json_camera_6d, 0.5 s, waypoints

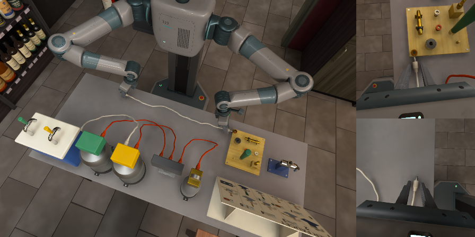R -317 -151 1246, -36 35 87, 41 -78 48, 32. L 273 58 1169, 26 56 79, -27 83 -49, 32. Base. Camera 1081, 4 -44 -90
{"right": {"position": [-0.317, -0.151, 1.246], "rotation": [-0.839, -0.526, -0.138, 0.408, -0.777, 0.479], "gripper": 0.032}, "left": {"position": [0.273, 0.058, 1.169], "rotation": [0.928, 0.084, -0.363, -0.268, 0.828, -0.493], "gripper": 0.032}, "base": [0.000, 0.000, 0.000]}

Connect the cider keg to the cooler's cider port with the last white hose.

{"right": {"position": [-0.318, -0.150, 1.246], "rotation": [-0.836, -0.532, -0.135, 0.416, -0.774, 0.477], "gripper": 0.000}, "left": {"position": [0.274, 0.059, 1.170], "rotation": [0.931, 0.073, -0.357, -0.257, 0.825, -0.503], "gripper": 0.000}, "base": [0.001, 0.000, 0.000]}
